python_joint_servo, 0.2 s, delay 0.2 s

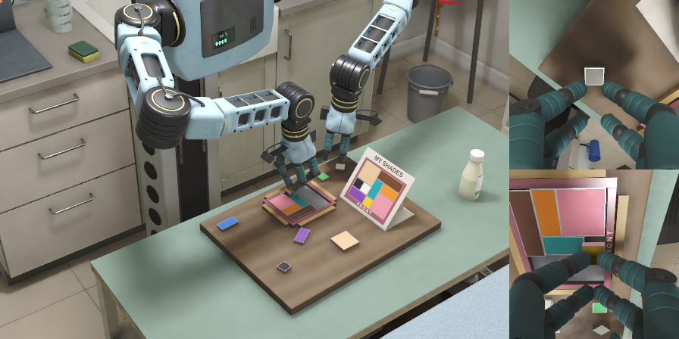R joints 81 34 -100 115 -104 74 90, 380 -54 64, 1 10 -99, -99 13 0, 5, tips 18 -11 129, 19 10 129, -19 6 128, -19 -7 128. L joints 90 36 -108 114 -93 71 24, 374 80 68, -7 -6 -100, 58 -81 1, 12, tips 19 14 131, 19 -14 131, -19 -14 131, -19 15 131. Torso joints 635. Base. Camera 1294 -1113 1154, -56 56 -61, 71 71 0
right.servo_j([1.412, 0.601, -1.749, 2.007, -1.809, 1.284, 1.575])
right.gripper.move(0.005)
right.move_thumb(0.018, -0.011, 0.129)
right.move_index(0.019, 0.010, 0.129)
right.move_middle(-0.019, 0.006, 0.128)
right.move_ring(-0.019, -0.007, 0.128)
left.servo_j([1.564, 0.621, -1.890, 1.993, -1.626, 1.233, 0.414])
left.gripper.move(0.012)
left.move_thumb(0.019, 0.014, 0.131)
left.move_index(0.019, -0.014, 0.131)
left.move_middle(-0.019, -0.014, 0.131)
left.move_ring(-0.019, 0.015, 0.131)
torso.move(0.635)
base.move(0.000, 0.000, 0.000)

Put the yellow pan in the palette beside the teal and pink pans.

right.servo_j([1.406, 0.607, -1.754, 2.012, -1.819, 1.279, 1.577])
right.gripper.move(0.000)
right.move_thumb(0.018, -0.006, 0.127)
right.move_index(0.019, 0.003, 0.126)
right.move_middle(-0.019, 0.003, 0.127)
right.move_ring(-0.019, -0.004, 0.127)
left.servo_j([1.565, 0.619, -1.889, 1.992, -1.624, 1.234, 0.414])
left.gripper.move(0.013)
left.move_index(0.019, -0.015, 0.131)
left.move_middle(-0.019, -0.015, 0.131)
